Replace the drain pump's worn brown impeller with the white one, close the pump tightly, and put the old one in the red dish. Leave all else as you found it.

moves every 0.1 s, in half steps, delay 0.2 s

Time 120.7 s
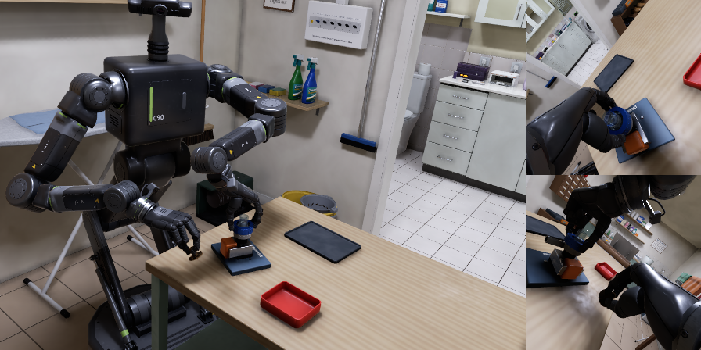C522 R467663513550585483580447473005t515536624i524556625m506556625r490543556l478542551e350651550 L499656538500600499406500466049t515485624i524421625m506422625r490459562l479460556e517592595

L502498502500620500500t501474494i499513498m500513497l500499498
L500500502500622500500t501483497i499508499m500509498r500499497l500499498e568466572
L500500502500622500500t500488499i499506500m500507499l500499498
L499498504500624500500t500490499i499505499m500505499r500499498e559474582
L499500504500622500500t499485498i499508499m500507499l500499499
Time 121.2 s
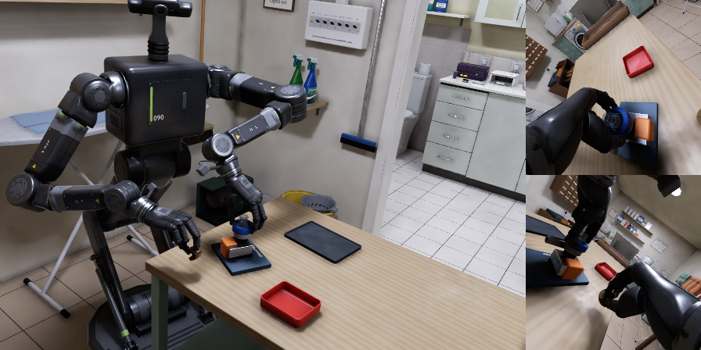C522 R467663514550585483580447473005t515536624i524556625m506556625r490543556l478542551e350651550 L499656538500600500421500561050t515487624i524420625m506422625r490459558l479459552e532583611

L499500504498608502500t500477496i499513498m500512497r499499499e535474562
L499500504498592502500t501465491i499520497m500519495e518462539
Rt499510496i499495498 L499500504500582502500t503457486i498525495m499524493r500499500
L499500504500572502500
L499498504500560502500t504460488i498524495m499523493r500499499
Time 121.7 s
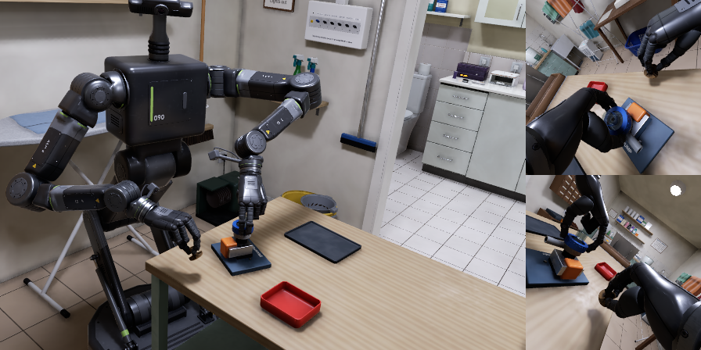C522 R467663513550585483580447473005t515536624i524556625m506556625r490543556l478542551e350651550 L499656538501600500501500600049t514485624i524420625m506421625r490458556l478458551e539575623

L501498504500552500500t504464489i498521496m500521494
L499500504500552500500t504470492i498518497m501518495e513552512
L499500504500556502500t503477495i499514498m501514497e515586515
L501500504500566502500t502483497i499510499m500511498e508610509
L499498504500578502500t502486498i499509499m500510498e492612491
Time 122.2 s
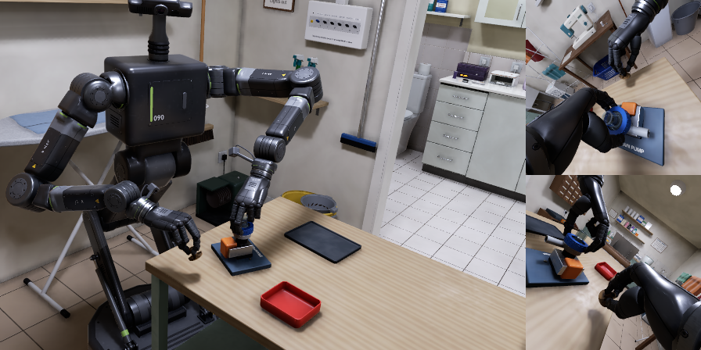C522 R467663513550585483580447473005t514536624i524556625m506557626r490543556l478542551e350651550 L499656537501600500549500587050t513485624i524420625m506420625r490457556l478458551e541581625

L499500504502590502500t502486498i499510499e473598469
L499500506502602500500t502482498i499512499m500512498
L499500506502610500500t503472494i499516498m500516496
Rt501509497 L501500506502606502500t504462489i498522496m500521494
L501500506502594502500t505462489
